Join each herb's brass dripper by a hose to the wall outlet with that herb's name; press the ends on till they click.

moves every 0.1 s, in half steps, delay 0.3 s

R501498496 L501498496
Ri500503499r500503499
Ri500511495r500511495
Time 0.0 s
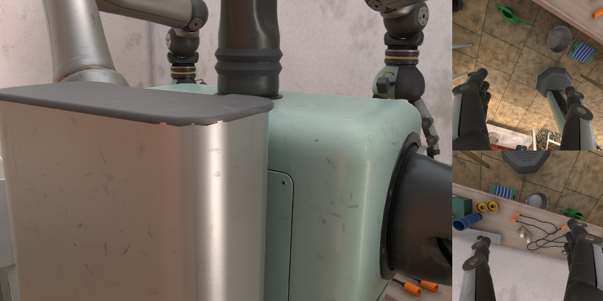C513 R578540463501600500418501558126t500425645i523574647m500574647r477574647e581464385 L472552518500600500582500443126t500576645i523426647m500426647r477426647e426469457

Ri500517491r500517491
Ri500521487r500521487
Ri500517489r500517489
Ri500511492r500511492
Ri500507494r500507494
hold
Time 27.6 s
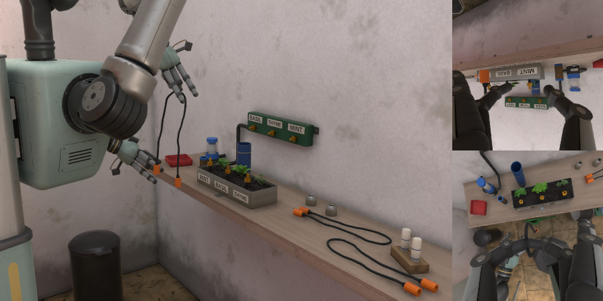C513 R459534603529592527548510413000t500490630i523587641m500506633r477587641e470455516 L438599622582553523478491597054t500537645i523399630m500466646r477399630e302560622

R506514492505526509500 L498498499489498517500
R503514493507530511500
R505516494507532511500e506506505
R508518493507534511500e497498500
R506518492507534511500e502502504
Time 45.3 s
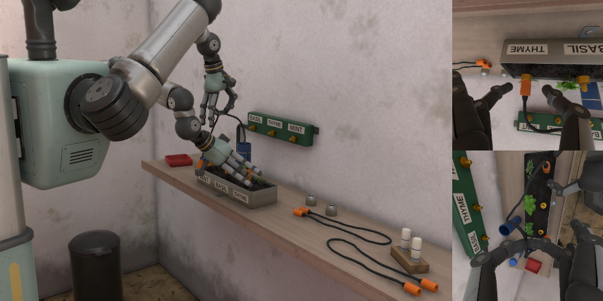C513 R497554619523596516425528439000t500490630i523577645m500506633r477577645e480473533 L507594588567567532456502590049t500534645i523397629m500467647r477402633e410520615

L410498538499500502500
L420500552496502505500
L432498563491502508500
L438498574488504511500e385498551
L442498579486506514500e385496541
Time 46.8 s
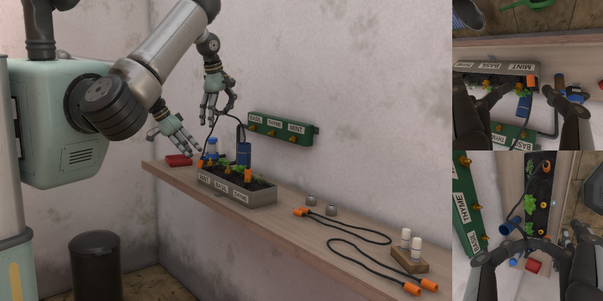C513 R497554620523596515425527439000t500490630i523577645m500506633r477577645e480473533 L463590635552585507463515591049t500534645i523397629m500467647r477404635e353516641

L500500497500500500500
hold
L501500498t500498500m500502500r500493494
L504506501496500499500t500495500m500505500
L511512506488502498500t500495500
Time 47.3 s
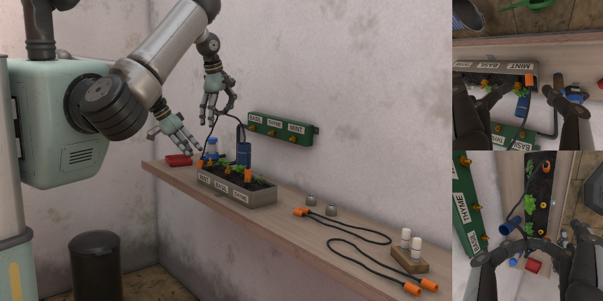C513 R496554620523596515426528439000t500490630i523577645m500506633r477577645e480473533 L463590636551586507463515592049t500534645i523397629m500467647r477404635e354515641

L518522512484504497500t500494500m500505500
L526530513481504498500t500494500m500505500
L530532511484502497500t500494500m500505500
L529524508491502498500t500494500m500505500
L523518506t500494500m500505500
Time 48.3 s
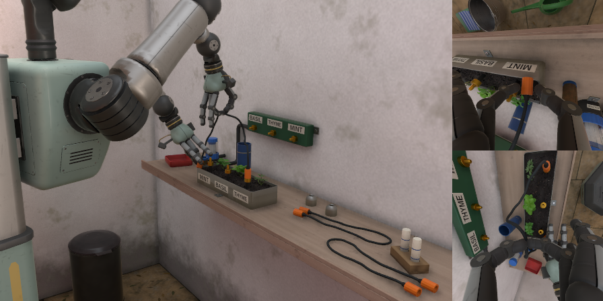C513 R497554620523596515426528439000t500490630i523577645m500506633r477577645e480473533 L472601640553585492466530589023t500521645i523397629m500480647r477399631e361523641

Lt500490496i500502502m500516494r500499499
Lt500481490i500505504m500531483r500502502
Lt500473484i500507506m500542473r500505504
Lt500474485i500506505m500540474r500507506
Lt500474485i500506505m500539475r500507506
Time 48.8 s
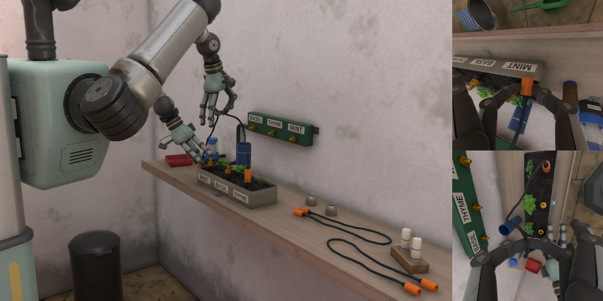C513 R497554620523596515425527439000t500490630i523577645m500506633r477577645e480473533 L473601640553584493466529589013t500515645i523399630m500484646r477400632e361524641

Lt500479489i500506505m500533482r500507505
Lt500485493i500507505m500525488r500507505
Lt500489496i500506504m500520492
Lr500501500
Li500503502r500499499
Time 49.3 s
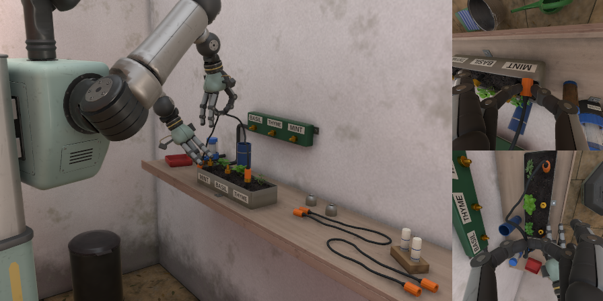C513 R496554620523596515425527439000t500490630i523577645m500506633r477577645e480473533 L473601640553584493466529589011t500514644i523407637m500485646r477410640e361524641

L502498497
hold
hold
hold
L495492493
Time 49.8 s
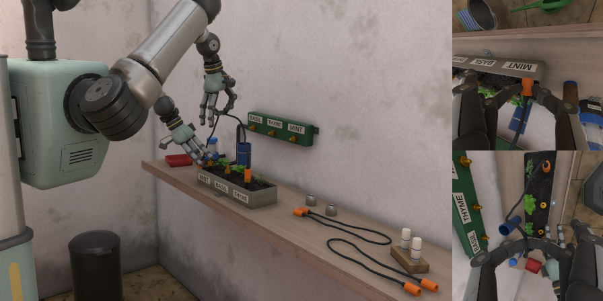C513 R496554620523596515426528439000t500490630i523577645m500506633r477577645e480473533 L473601640553584493466529589012t500515645i523413641m500485646r477416643e361524641

L489486488e492488501
L483474486503504500500
R499496494 L481466482507510498500
R500494490 L484460482513522493500
R501492486 L488460483522532489500
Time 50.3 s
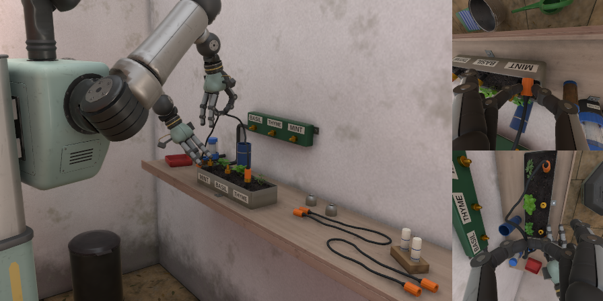C513 R497554620523596515425527439000t500490630i523577645m500506633r477577645e480473533 L471599639553584493466529589012t500515645i523413641m500485646r477416643e360522641

R501488480 L494460485527538488500
R502486476 L498460486530542488500
R504484470 L504460488530544488500
R503482467 L510462488531544487500
R503480467 L514464488533542488500e500478497
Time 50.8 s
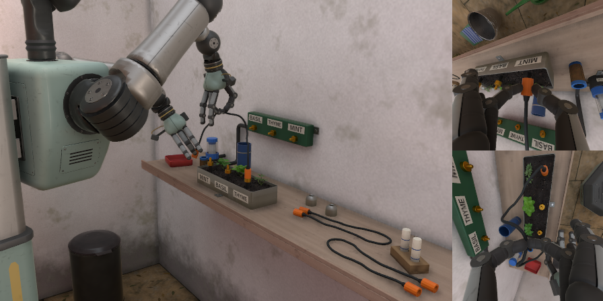C513 R497552617523596515426528439000t500490630i523577645m500506633r477577645e481472531 L468589635558581493493513599012t500515645i523413641m500485646r477416643e353517641

R503482467 L519462489533540488500e505476497
R503486471 L517468491527534488500e505484497
R502488478 L513476493523526490500
R501490483 L508484496515516494500
R500494487 L504492498507508498500
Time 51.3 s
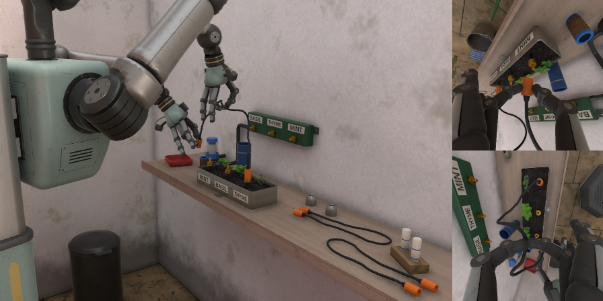C513 R498548609523596516425528439000t500490630i523577645m500506633r477577645e484468523 L472579633564576493532482593012t500515645i523413641m500485646r477416643e351511640

hold
R500498497 L500498497501500498500
hold
hold
hold
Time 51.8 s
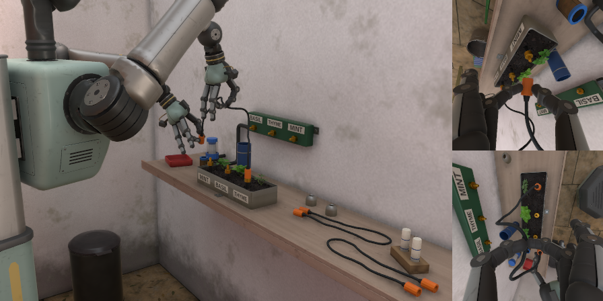C513 R498546606523596515425527439000t500490630i523577645m500506633r477577645e485466520 L474576632566575493541472587012t500515645i523413641m500485646r477416643e351510640

R500498497
hold
R501498496
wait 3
Lt500487494i500503502m500519492
Li500500499r500494496
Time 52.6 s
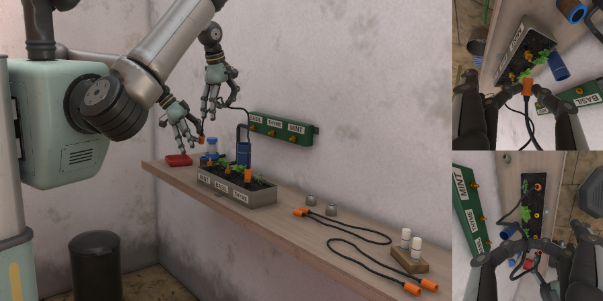C513 R498546606523596515425527439000t500490630i523577645m500506633r477577645e485466519 L474576632567574493541471587012t500515645i523413641m500485646r477416643e351510640

Li500499499
Li500495497r500494496
Lr500494496
Lr500494496
hold
hold
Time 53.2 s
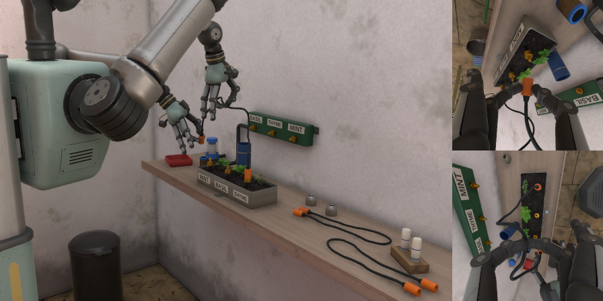C513 R498546606523596515425527439000t500490630i523577645m500506633r477577645e485466519 L474576632567574493541471587012t500515645i523415642m500485646r477414642e351510640

hold
Rt500514493i500503499m500477483r500503499
Rt500490513i500511494m500503509r500511494
Rt500454520i500516491m500550518r500516491
Rt500435512i500518489m500558514r500518489
Rt500437500i500516489m500553505r500516489
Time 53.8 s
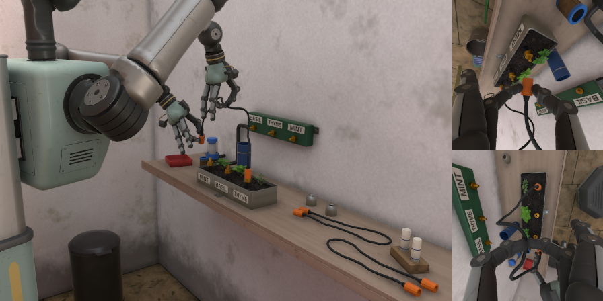C513 R498546606523596515425527439000t500490631i523579645m500506634r477579645e485466519 L474576632567574493541471587012t500515645i523411640m500485646r477410639e351510640

Rt500453488i500510492m500533495r500510492
Rt500470486
Rt500483490
Rt500498499i500503497r500503497
Rt500509506m500501499
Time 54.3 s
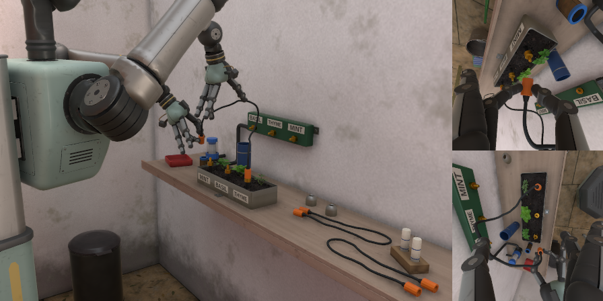C513 R498546606523596515425527439126t500418642i523601631m500569649r477601631e485466519 L474576632567574493541471587012t500515645i523411640m500485646r477410639e351510640

Rt500514508
R500494497t500515506i500503497m500497499r500503497
R497482495t500515504m500494500e490490500
R493464492t500513501m500491500 L502496497502502501500
R489444488t500512500m500490500 L507490495503504500500
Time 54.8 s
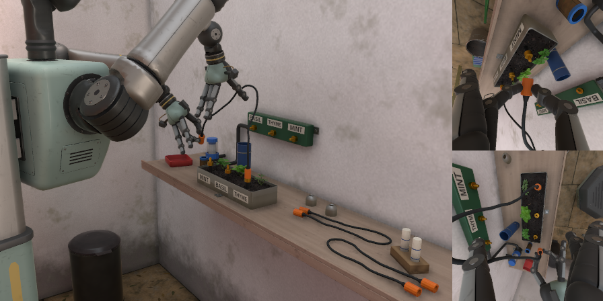C513 R498546606523596515425527439126t500419643i523600632m500573647r477600632e485466519 L474576632567574493541471587012t500515644i523411640m500485646r477410639e351510640

R488434486t500510500i500503497m500490500r500503497 L514482496508508499500
R492432481502504501500t500508500m500490500 L525474497520514498500
R507442475503514505500t500505500m500489500 L535470495530524498500
R530460463505528509500t500504499m500489500 L540472491537530499500
R550480450507540513500t500506499m500489499 L544476489541534497500
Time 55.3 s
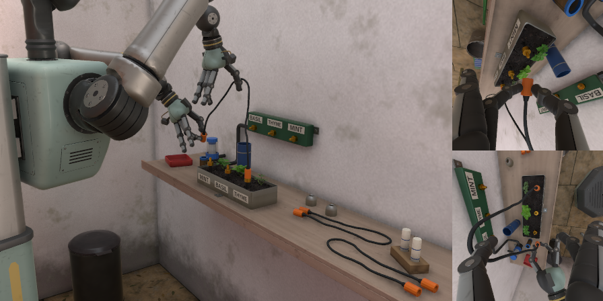C513 R496533603523596516425527440103t500439646i523599632m500559647r477599632e481461517 L476574632566574494545467583012t500515645i523411640m500485646r477410639e353508640

R561492443509546515500t500507499m500489494e532502454 L547484486541536497500
R560498438509548517500t500508500m500489490e528500448 L547488486541536500500
R552498434508550519500t500509499m500489486e536508449 L545490485541534500500
R551500433506550518500t500509496m500490489e542516451 L544492487541534500500
R553508430505548517500t500509493m500490493e540520453 L546490488543534501500
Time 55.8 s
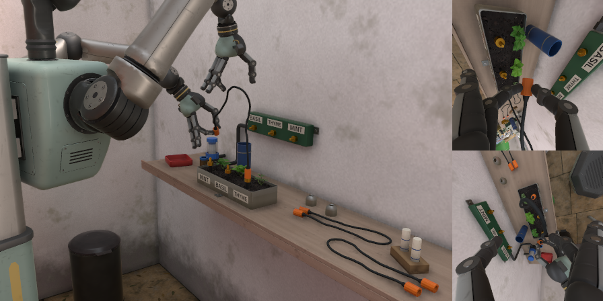C513 R507526592517597515407521469077t500447645i523599632m500541644r477599632e485459507 L488568630567574500565442549012t500514644i523411640m500485646r477410639e364501636

R561522436503540512500t500509491m500490498 L546492488542534503500
R572540445502530510500t500509488m500490500 L547492486542534503500
R584560452501522508500t500510490m500495500 L547492489542534503500
R592574458501514506500t500509493m500495500 L546496491540534504500e553480463
R591584460500510503500t500507497m500496500 L544500497542534505500
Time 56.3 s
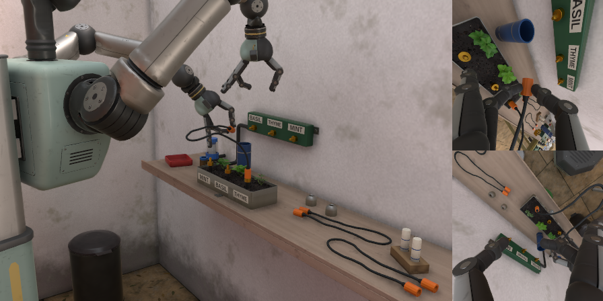C513 R523530574508598516401506512047t500461638i523599632m500525631r477599632e496463491 L501566627567574508574433500012t500514644i523411640m500485646r477410639e378495629

R581592463500510503500t500506500 L540508504542534505500
R563600466500510503500t500506501 L537514509542534505500
R541610471500510503500t500506501 L536518513542534508500
R523604475500510503500t500505500e540566488 L536518516539532508500
R513586477499508502500t500505500e534566489 L536518516533528506500e544526477
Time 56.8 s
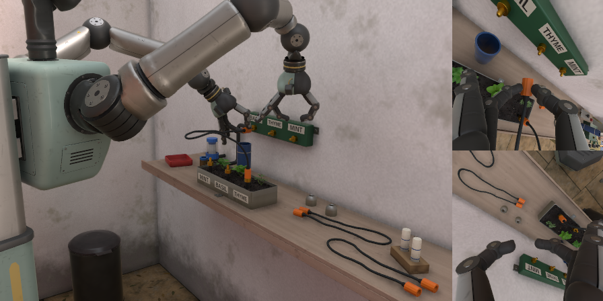C513 R547553563504599515403501525028t500473629i523599632m500518631r477599632e509476485 L514567627567573515569447451012t500514644i523411640m500485646r477410639e392490620

R506554487500504500500t500501499m500498499e521544496 L528516513525520504500e534534489
R499526494t500502498i500502498m500494497r500502498 L518512509516512503500
R496502499t500502500i500504497m500501500r500504497 L508502506507506501500
Rt500502500i500503498m500502501r500503498 L500500500
Ri500504496r500504496
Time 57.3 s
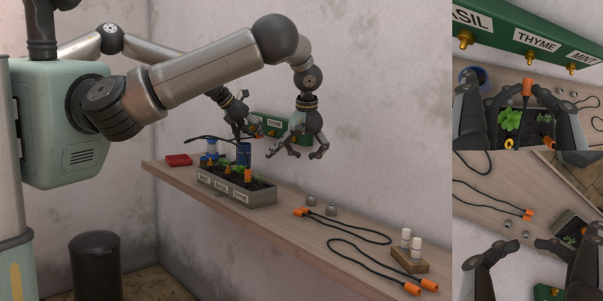C513 R553576557503599514405498531021t500479629i523599632m500517630r477599633e518492481 L524573630566572520555471422012t500514644i523411640m500485646r477410639e403494613

Ri500502498r500502498
Ri500503497r500503497
Ri500503497r500503497
Ri500504497r500504496
R493498502 L493496502
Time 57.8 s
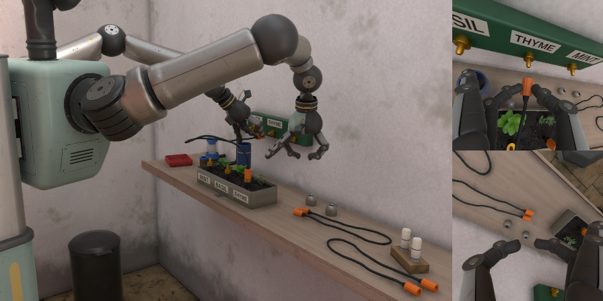C513 R553576557503599514405499531020t500480629i523600632m500518631r477600632e518493480 L525573631567572520554473420012t500514644i523411640m500485646r477410639e405495612

Ri500502498
L494498501
hold
hold
L500496503500498500500
R496496499 L506496505500494500500
